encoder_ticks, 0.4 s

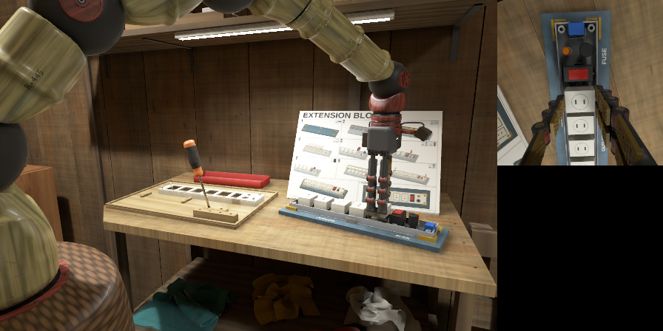R joints 21 40 21 57 0 61 -113, 728 -271 872, 0 0 -100, -100 -3 0, 45. Torso joints 140. Base. Camera -48 -530 1130, 74 64 -21, 65 -76 -2
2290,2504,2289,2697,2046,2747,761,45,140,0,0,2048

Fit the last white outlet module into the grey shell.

2291,2515,2292,2693,2053,2740,754,36,140,0,0,2048
